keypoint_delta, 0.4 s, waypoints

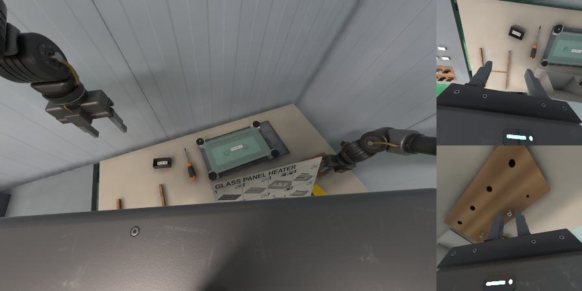R 550 712 262, 0 100 0, 99 0 -16, 25. L -325 353 252, 0 100 0, 98 0 22, 70. Base. Camera 1601, 0 87 49, 100 0 0

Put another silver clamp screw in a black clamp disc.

R500504500501499501501499501 L500500500 B500500500
